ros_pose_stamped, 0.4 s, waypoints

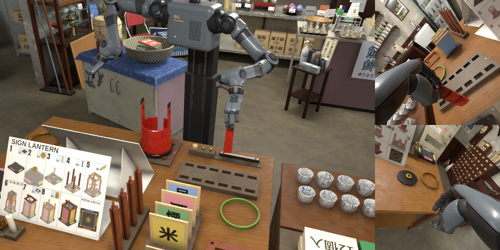R 495 -372 208, 0 0 -100, 94 -34 0, 17, tips 17 30 123, 25 64 125, 6 63 125, -13 40 67. L 551 447 229, 4 14 -99, -98 -21 -6, 1, tips 17 -37 123, 24 -56 124, 6 -54 124, -13 -42 57. Base. Camera 1704 811 938, -77 -38 -51, -46 88 4
right_pose: {position: {x: 0.4953, y: -0.3720, z: 0.2084}, orientation: {x: 0.818, y: 0.575, z: 0.000, w: 0.002}}
right_gripper: {position: 0.0166}
right_thumb: {thumb_x: 0.0166, thumb_y: 0.0302, thumb_z: 0.1233}
right_index: {index_x: 0.0250, index_y: 0.0635, index_z: 0.1249}
right_middle: {middle_x: 0.0056, middle_y: 0.0629, middle_z: 0.1247}
right_ring: {ring_x: -0.0131, ring_y: 0.0400, ring_z: 0.0667}
left_pose: {position: {x: 0.5510, y: 0.4471, z: 0.2288}, orientation: {x: -0.777, y: 0.625, z: 0.029, w: 0.065}}
left_gripper: {position: 0.0015}
left_thumb: {thumb_x: 0.0167, thumb_y: -0.0373, thumb_z: 0.1229}
left_index: {index_x: 0.0243, index_y: -0.0560, index_z: 0.1243}
left_middle: {middle_x: 0.0056, middle_y: -0.0545, middle_z: 0.1245}
left_ring: {ring_x: -0.0135, ring_y: -0.0418, ring_z: 0.0567}
base: {forward: 0.0000, left: 0.0000, turn_left: 0.000}

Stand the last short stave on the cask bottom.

right_pose: {position: {x: 0.4952, y: -0.3719, z: 0.2081}, orientation: {x: 0.818, y: 0.575, z: 0.000, w: 0.002}}
right_thumb: {thumb_x: 0.0166, thumb_y: 0.0302, thumb_z: 0.1231}
right_index: {index_x: 0.0254, index_y: 0.0642, index_z: 0.1253}
right_middle: {middle_x: 0.0056, middle_y: 0.0630, middle_z: 0.1247}
right_ring: {ring_x: -0.0132, ring_y: 0.0400, ring_z: 0.0668}
left_pose: {position: {x: 0.5144, y: 0.2966, z: 0.2383}, orientation: {x: -0.777, y: 0.626, z: 0.029, w: 0.058}}
left_gripper: {position: 0.0001}
left_thumb: {thumb_x: 0.0207, thumb_y: -0.0658, thumb_z: 0.1100}
left_index: {index_x: 0.0233, index_y: -0.0404, index_z: 0.1175}
left_middle: {middle_x: 0.0056, middle_y: -0.0395, middle_z: 0.1165}
left_ring: {ring_x: -0.0134, ring_y: -0.0419, ring_z: 0.0566}
